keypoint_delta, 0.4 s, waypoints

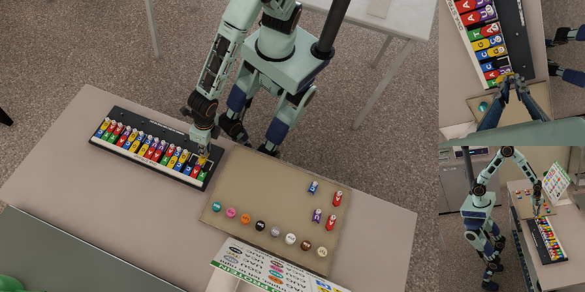R -30 1085 589, 1 100 1, 40 -1 92, 13. Base. Camera 1188, 2 87 49, 100 -2 0

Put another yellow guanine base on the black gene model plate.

R463516511499500503495500493 B500500500
